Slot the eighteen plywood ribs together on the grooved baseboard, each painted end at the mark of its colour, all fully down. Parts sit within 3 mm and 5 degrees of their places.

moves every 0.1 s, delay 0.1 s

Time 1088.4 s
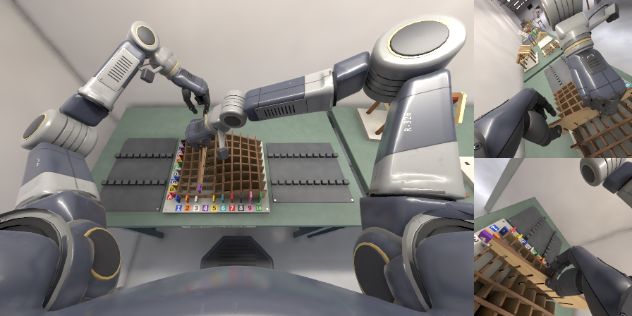C558 R467611340497596528400497500001t516540625i524555625m506555626r490543556l478542551e564529316 L466595366500600495400500500009t515470624i515436626m507456574r490460566l479461560e403563308 E500557

L501520499t501495499i501505499r500500499l500500499
R500499498 L500518498t500498500i500502500r499500500l501500500
L500511498t500496499i500505499r500500499
Lt500501500i500499500r500500501
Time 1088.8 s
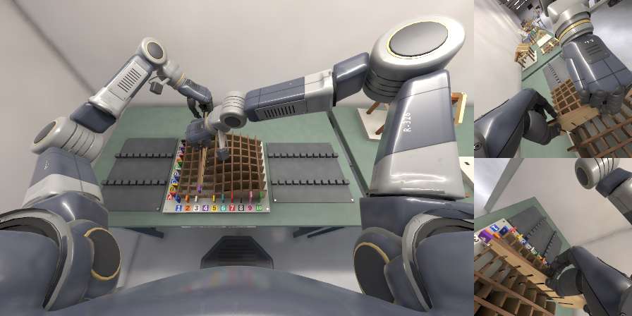C557 R467612340497596529400497500001t516540625i524555625m506555626r490543556l478542551e564529317 L467603366500600495400500500004t515467624i516439625m507456574r490460566l479461559e404568307 E500557

hold
Lt500498501i500503501
L501499499
Lt500496500i500505500
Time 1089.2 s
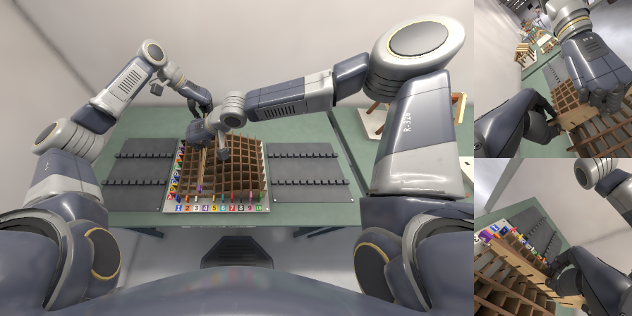C557 R467612340497596529400497500001t516540625i524555625m506555626r490543556l478542551e564529317 L467604366500600495400500500003t515467624i516441626m507456574r490460566l479461560e404568307 E500557

Lt500495500i501507499
Lt500495500i501506499
Lt500497500i500502500
Lt500493497i501508497r500500499l500500499
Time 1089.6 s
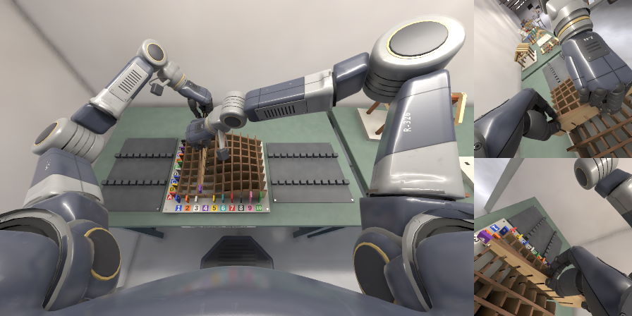C557 R467612340497596529400497500001t516540625i524555625m506555626r490543556l478542551e564529316 L467604366500600495400500500000t515463625i516445626m507456574r490460566l479461560e404568307 E500557

Lt502486494i503515493m500500497r500500497l500500498
Lt502481491i504521490l500500497
Lt502481492i504519491m500500497r500500497
Li503519492m500500497r500500497l501499497
